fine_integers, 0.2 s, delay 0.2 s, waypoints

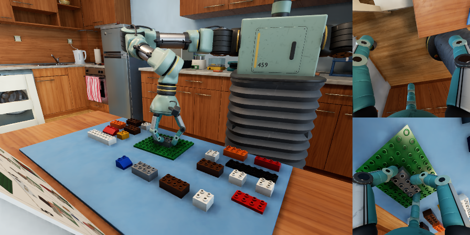R 414 -333 786, 12 -5 -99, 19 -98 7, 43, tips 0 -36 145, 6 3 137, -31 33 145. L 498 300 1009, 0 0 -100, 0 -100 0, 142, tips 0 82 147, 71 -41 147, -71 -41 147. Base. Camera 945 -98 1050, -90 -32 -31, -34 94 0
41390,-33307,78551,30646,3016,1808,4278,0,-3631,14534,551,297,13673,-3147,3300,14536,49758,30004,100946,-31410,5,51,14210,0,8201,14657,7109,-4106,14653,-7111,-4101,14653,0,0,0

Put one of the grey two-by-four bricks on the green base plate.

41261,-33298,78628,30610,3163,1955,7765,0,-5190,14624,3408,1999,14477,-4746,3358,14633,49707,30037,100965,-31420,-3,15,14210,0,8202,14656,7109,-4106,14653,-7111,-4101,14653,-25,6,8
